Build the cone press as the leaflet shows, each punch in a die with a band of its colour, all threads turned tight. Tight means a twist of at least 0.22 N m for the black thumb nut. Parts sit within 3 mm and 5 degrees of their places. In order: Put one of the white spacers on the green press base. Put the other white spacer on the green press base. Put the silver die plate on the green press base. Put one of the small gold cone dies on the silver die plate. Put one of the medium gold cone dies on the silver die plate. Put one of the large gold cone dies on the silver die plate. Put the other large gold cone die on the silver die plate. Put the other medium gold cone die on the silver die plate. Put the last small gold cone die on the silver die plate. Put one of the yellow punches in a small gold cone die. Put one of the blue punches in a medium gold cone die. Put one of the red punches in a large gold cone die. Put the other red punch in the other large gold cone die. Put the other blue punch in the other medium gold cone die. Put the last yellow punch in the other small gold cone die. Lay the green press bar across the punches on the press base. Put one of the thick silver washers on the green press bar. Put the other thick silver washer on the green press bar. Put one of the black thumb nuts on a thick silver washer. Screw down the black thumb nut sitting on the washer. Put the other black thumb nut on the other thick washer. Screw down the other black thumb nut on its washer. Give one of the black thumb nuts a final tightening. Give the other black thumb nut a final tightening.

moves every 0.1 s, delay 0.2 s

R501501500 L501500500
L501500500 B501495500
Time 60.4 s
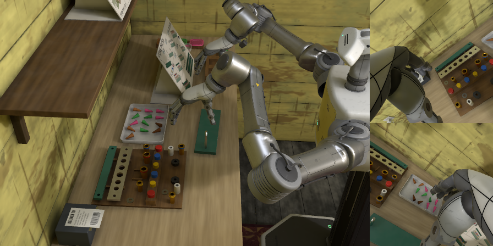C538 R527715606500600500401500512103t509490633i525612635m507613635r489613631e578694682 L507706520500600500599500488104t509510633i525388635m507387635r489387631e557690437

B504482500
B508467500
B511456500
B512452500
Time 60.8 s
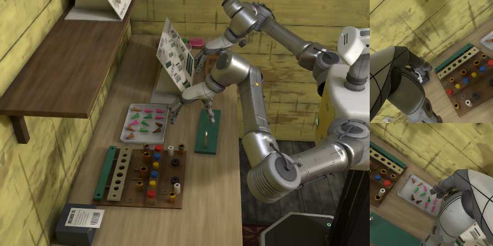C538 R527714609500600501401500512103t509490633i525612635m507613635r489613631e577694685 L507706522500600501599500488104t509510633i525388635m506387635r489387631e556690440

B511458500
B508471500
R503498492
hold
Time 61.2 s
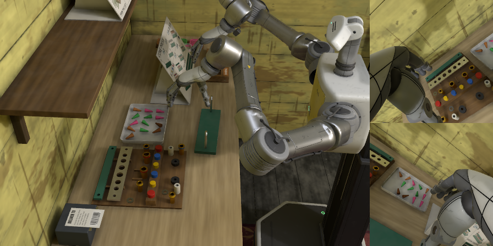C538 R523716633500600499401500512103t509490633i525612635m507613635r489613631e575694706 L504705547500600499599500488104t509510633i525388635m507387635r489387631e553690461

hold
hold
hold
R500502505
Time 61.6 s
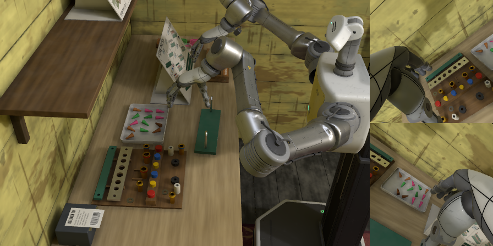C538 R524714630500600501401500512103t509490633i525612635m507613635r489613631e574693706 L504706543500600500599500489104t509510633i525388635m506387635r489387631e554690461

hold
hold
hold
hold
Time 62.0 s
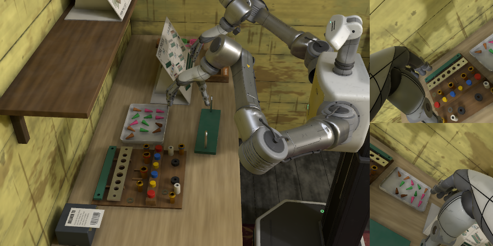C538 R524715632500600500401500512103t509490633i525612635m507613635r489613631e575694707 L504706545500600500599500488104t509510633i525388635m506387635r489387631e553690462

Lr499511501
Lr499545493
Li501500500r500564468
Lr501555443
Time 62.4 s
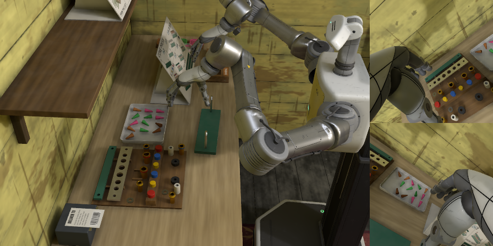C538 R524715631500600500401500512103t509490633i525612635m507613635r489613631e575694706 L504706544500600500599500488104t509510633i525388635m506387635r488403632e553690462

Lr502526449
hold
hold
R501501502 L501501500t500498501i500501500r500500497
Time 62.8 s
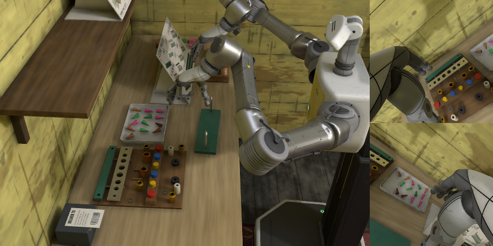C538 R524715631500600500401500512103t509490633i525612635m507613635r489613631e575694706 L504706544500600500599500488104t509510633i526388635m506387635r489457576e553690462

R502501509500502500500e508494505 L499504497t501494501i500504501m500504500
R503500518500505500500e517489511 L497510493t501491501i500508501m500507500
R504500529500508500500e523492516 L496526489t502490500i500510500m500510500
R505500538500510500500 L495543486t501493500i500511500m500511500
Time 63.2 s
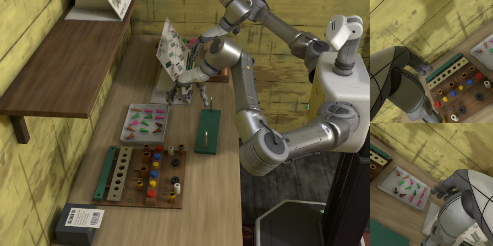C538 R524715635500600500401500515103t509490633i525612635m507613635r489613631e578691709 L503707543500600500599500488098t509506634i526392636m506391635r489457571e554691460

R505500542500511500500 L493551485i500509499m500511500
R506501544500511500500 L492554484t500498499i500509500m500511500
R508501544500511500500 L492555484t501494500i500510500m500511500
R510500543500511500500 L493554485t501491500i500511500m500511500
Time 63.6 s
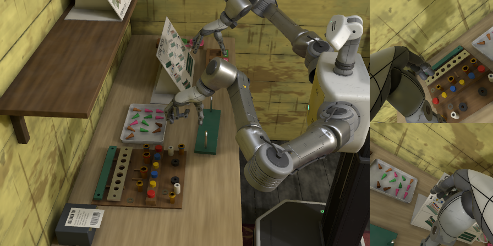C538 R525715650500600500404501528103t509490633i525612635m507613635r489613631e587691715 L500724538500600500599500488079t511498634i526404635m506403635r489457571e557698455

R511500542501511500500 L493554485t502490500i500511500m500511500
R513501542501511500500 L493555484t502491500i500511500m500511500
R515500541501511500500 L493555484t502490500i500505500m500505500e510522489
R516500541500511500500 L493554485500501501500t502490500i500504500m500504500e509522492
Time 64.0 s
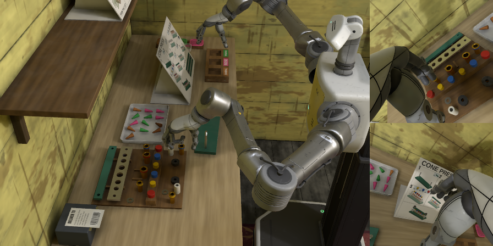C538 R529715668500600499410501543103t509490633i525612635m507613635r489613631e601691723 L497747531500600500599500488056t512489634i526417635m506417635r489457571e561710449

R518500540500511500500 L494552487t500498500i500503500m500502500
R520501539501512500500 L496549490t501486497i499510498m500510497r500500498
R522500538501512500500 L498539494t500499500i500501500m500501500r501500500
R523501538501511500500 L499528496t500497500i500498500r500500501
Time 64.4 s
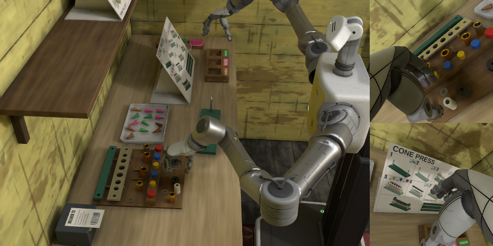C538 R536715688500600499419500559103t509490633i525612635m507613635r489613631e621690728 L493772525500600500599500487038t514479634i525425635m506424635r489457571e566723445

R525500537500511500500 L501514499r500500501
R527500536500511500500
R528501535500511500500 L501500500
R529501533501511500500
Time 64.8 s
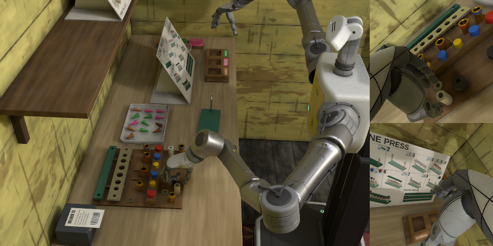C538 R545715702500600499429500570103t509490633i525612635m507613635r489613631e633688729 L493779524500600500599500487037t514476634i525423635m506423635r489457571e566727445

R530500532501511500500
R531500531500511500500
R533500529500511500500
R534500528500512500500
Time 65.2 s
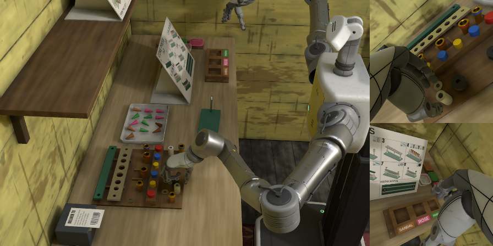C538 R557715717500600500441500581103t509490633i525612635m507613635r489613631e651683726 L493779524500600500599500487037t514476634i525423635m506423635r489457571e566727445

R536500527500512500500
R536500525501511500500e530494487
R536501523501510499500
R533501521500510499500
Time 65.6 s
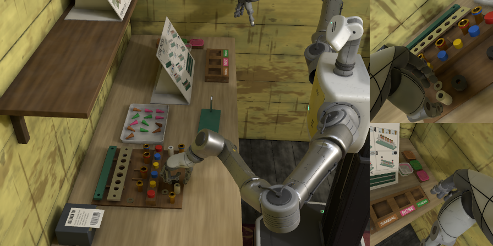C538 R573715730499600499457500590103t509490633i525612635m507613635r489613631e670678719 L493779524500600500599500487037t514476634i525423635m506423635r489457571e566727445

R527501517500508500500
R519500511501506500500
R510500505
hold
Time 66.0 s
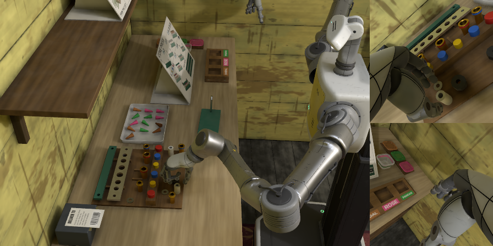C538 R583715737499600499467500594103t509490633i525612635m507613635r489613631e678676714 L493779524500600500599500487037t514476634i525423635m506423635r489457571e566727445

hold
hold
hold
hold
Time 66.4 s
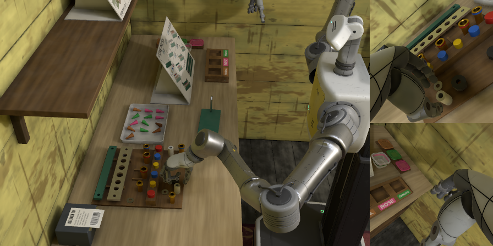C538 R585715738500600500469500595103t509490633i525612635m507613635r489613631e680676713 L493779524500600500599500487037t514476634i525423635m506423635r489457571e566727445

R502500499 L501501499
R502501499
R502501499
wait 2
L501508500t500498500i500501500m500502500
L500514501t501495500i500504500m500505500
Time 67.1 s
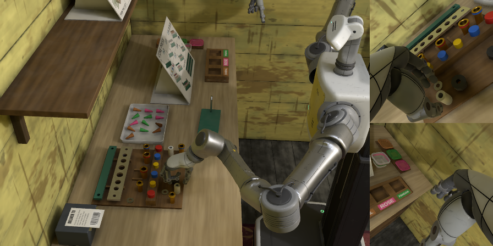C538 R585715738500600500469500595103t509490633i525612635m507613635r489613631e680676713 L493779524500600500599500487037t514476634i525423635m506423635r489457571e566727445

L500517501t501495500
R501500499 L500515500t501496500i500504500m500505500
L501512500t501496500i500504500m500505500
L501508499i500504500m500505500
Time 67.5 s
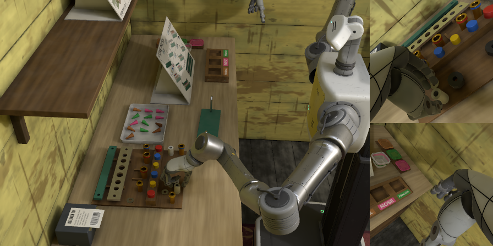C538 R585715738500600500469500595103t509490633i525612635m507613635r489613631e680676713 L493784525500600500599500487029t515472634i525426635m506427635r489457571e566730445

L501504499t501497500i500504500m500505500
Lt500497500i500504500m500505500
Lt501497500i500504500m500505500
Lt501496500i500505500m500505500
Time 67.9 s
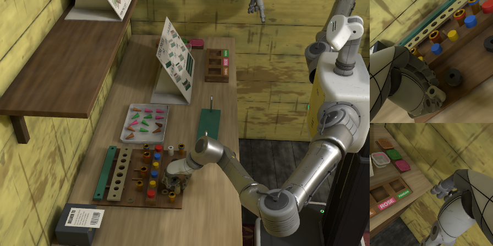C538 R585715738500600500469500595103t509490633i525612635m507613635r489613631e680676713 L493787525500600500599500487020t515468634i525431635m506433635r489457571e566733446

Lt500501500i500505500m501500500
Lt500499500i500501500m500501499
Lt501494498i500501499m500503498r500500499
L501498499t501487497i499503499m500506498r500500497
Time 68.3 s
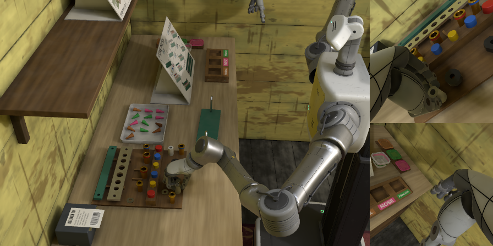C538 R585715738500600500469500595103t509490633i525612635m507613635r489613631e680676713 L493787525500600500599500487016t515468634i526435636m507436636r489457571e566732446

L501490499t501488497i499504499
L501480500t501490497r500500497
L501467501t501491498i499506498r500500497
L503458504t501491498m499506498r500500497e495472501
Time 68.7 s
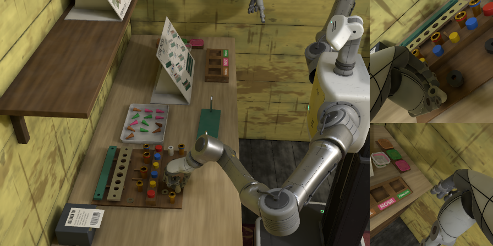C538 R585715738500600500469500595103t509490633i525612635m507613635r489613631e680676713 L493783525500600500599500487014t516465634i526434636m507437636r489457568e566730445

L509459516t501490497m499507497r500500497
L516466530t501488497r500499497
L520476540t501487496i499506498r500499497
L521483544t501486496r500499497
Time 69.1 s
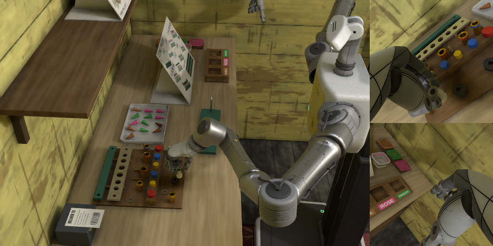C538 R585715738500600500469500595103t509490633i525612635m507613635r489613631e680676713 L496766531499600500599501487013t516466634i526435635m506438635r489456564e562722448

L523488546t501486496
L524490546t501487496r500499498
L524492546t501487496i499507498e470500539
Re498500502 L524493546t501487496r500498499e471497542
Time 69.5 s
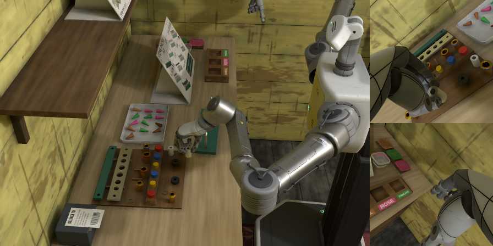C538 R585715738500600500469500595103t509490633i525612635m507613635r489613631e680676713 L504761548499600500599501488013t516465634i526435635m506438635r489455562e553723457

L524494547t501487496e472497544
L524495546t501487496m500507497
L522497544t501487496
L521501540501500499500t501487496e482491545
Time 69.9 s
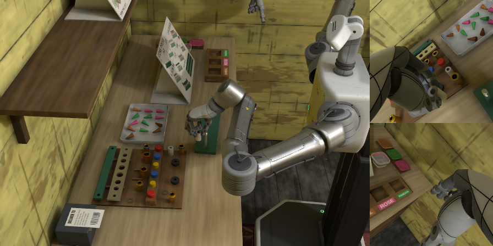C538 R585715738500600500469500595103t509490633i525612635m507613635r489613631e680676713 L513757569499600500599501487013t516465634i526435635m506438635r489453560e540723474

L515507528t501487496e489488530
L509510515t501487496e495493514
L504509504t501487496
Lt500487496
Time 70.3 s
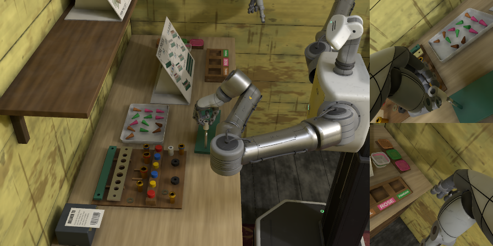C538 R585715738500600500469500595103t509490633i525612635m507613635r489613631e680676713 L520758584500600500599500488013t516465634i526435635m507438635r489453560e533720491

Lt500487496
Lt500487496
Lt500487496
L501504499500500502500t500487496
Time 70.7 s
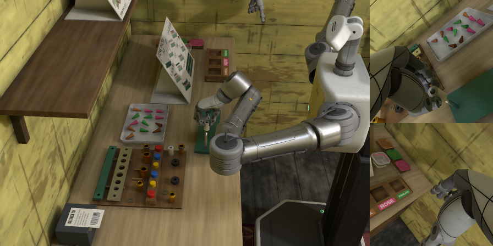C538 R585715738500600500469500595103t509490633i525612635m507613635r489613631e680677713 L521760584500600500599500488013t516465634i526435635m507438635r489453560e532721493

L501507498500500504500t500487496
L501508498500500504500t500487496
L501508498t500487496
L501512499t500487496
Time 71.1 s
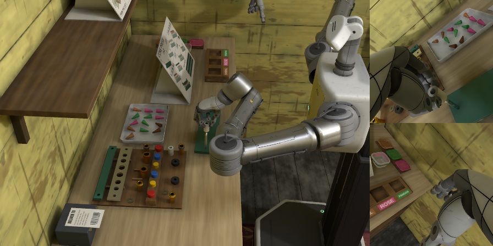C538 R585715738500600500469500595103t509490633i525612635m507613635r489613631e680677713 L521762584497600500599503488013t516465634i526435635m507438635r489453560e532722493

L501517499t500487496
L501524499t500487496
L501531499t500487496
L501534499t500487496e503518499
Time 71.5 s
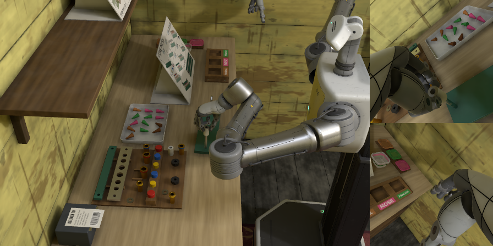C538 R585715738500600500469500595103t509490633i525612635m507613635r489613631e680677713 L521769584496600500599504488013t516465634i526435635m507438635r489453560e533727493

L501532499t500487496
L501526499t500487496
L501519499t500487496
L501509499t500487497
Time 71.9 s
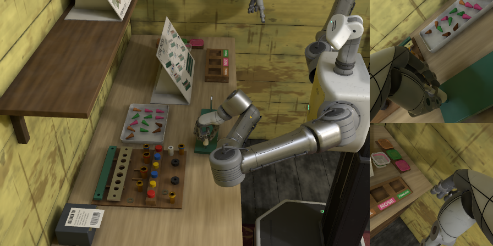C538 R585715738500600500469500595103t509490633i525612635m507613635r489613631e680676713 L521781584496600500599504488013t516465634i526435635m507438635r489453560e534733492

Lt500487497
Lt500487496
Lt500487496
Lt500490497i499505498m500505498
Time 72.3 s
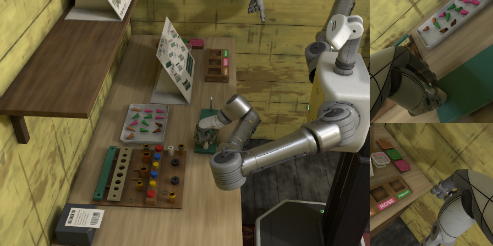C538 R585715738500600500469500595103t509490633i525612635m507613635r489613631e680676713 L521784584496600500599504488013t516465634i526435635m507438635r489453560e534737492

L500501499t500497499i500502499m500502499
L500502499t500501500i500499500m500499500
hold
L501500499i500499500m500499500
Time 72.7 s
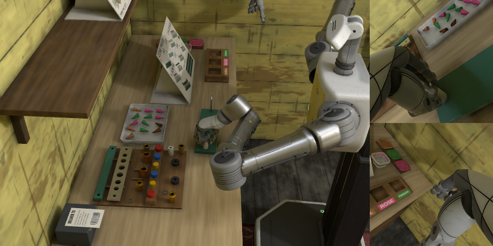C538 R585715738500600500469500595103t509490633i525612635m507613635r489613631e680676713 L521784584496600500599504488014t516466634i526435635m507437636r489453560e534737492

L501491499t500501500i500499500m500499500
L501480499t500503500i500497500m500497500
L501466499t499507500i500494500m500491499r500501503e495475501
L500458499500501500500t499509500i500491500m500488500r500501506e495468500
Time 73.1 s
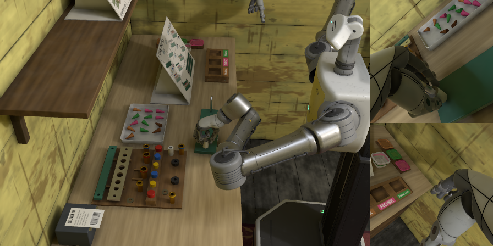C538 R585715738500600500469500595103t509490633i525612635m507613635r489613631e680676713 L521780584496600500599504488018t515468634i526433635m507435636r489453560e534735492

L492462497500506500500i500492500m500490500e499469492
L484473495500511499500t500503500r500501506
L480487495500515499500r500502505
L480498495500518499500r500502504
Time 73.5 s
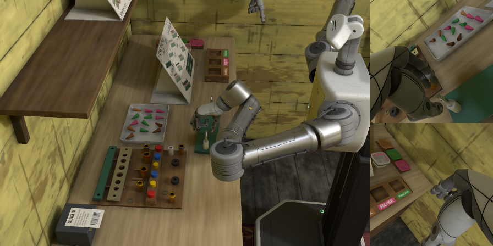C538 R585715738500600500469500595103t509490633i525612635m507613635r489613631e680676713 L518766584496600500598504482036t514476634i526424635m507423636r489454566e533726491

L479503495500519499500
L476506494501518500500r500500501
L472508493501518500500r500500501
L471509493500519500500
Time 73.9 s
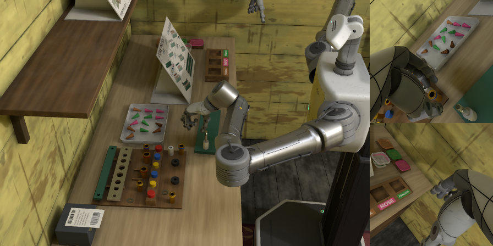C538 R585715738500600500469500595103t509490633i525612635m507613635r489613631e680676713 L509765582498600500590502457037t514476634i526423636m507423636r489457571e536722482

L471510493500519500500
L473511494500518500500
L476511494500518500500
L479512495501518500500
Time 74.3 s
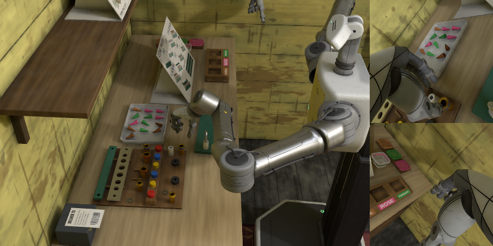C538 R585715738500600500469500595103t509490633i525612635m507613635r489613631e680676713 L496769579499600500573501432037t514476634i526423636m507423636r489457571e539722476

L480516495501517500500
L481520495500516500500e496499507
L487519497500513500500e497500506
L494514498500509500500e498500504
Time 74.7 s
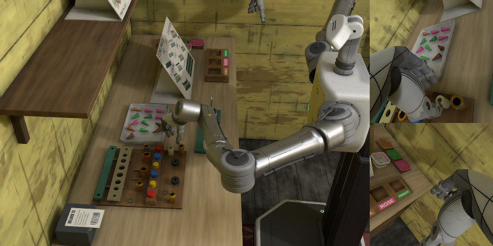C538 R585715738500600500469500595103t509490633i525612635m507613635r489613631e681676713 L488774578500600500556500417037t514476634i526423636m507423636r489457571e539722476

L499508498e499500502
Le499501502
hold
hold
